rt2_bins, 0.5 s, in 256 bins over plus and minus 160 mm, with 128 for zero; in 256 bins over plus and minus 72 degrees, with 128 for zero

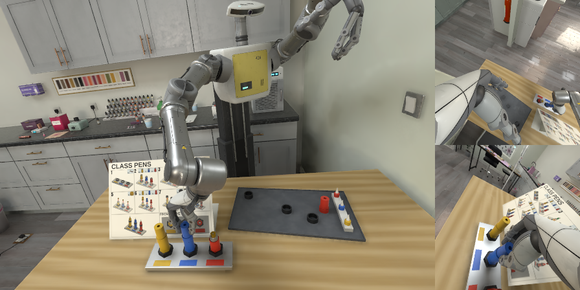R 596 -614 114, 0 0 -100, -85 -52 0, 23, tips 15 30 134, 26 68 136, 8 69 136, -11 46 60. L 694 -204 586, -43 -54 -73, -79 -17 59, 104, tips 9 10 133, 25 -112 135, 6 -113 135, -11 -113 131. Base. Camera 1109 -708 593, -83 38 -40, 46 88 -12

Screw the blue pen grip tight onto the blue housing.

0 128 128 128 128 128 164 182 128 125 128 127 132 127 128 133 128 128 128 128 128 128 128 128 128 128 0 128 128 128 128 128 128 128 128 128 128 128 128 128 128 128
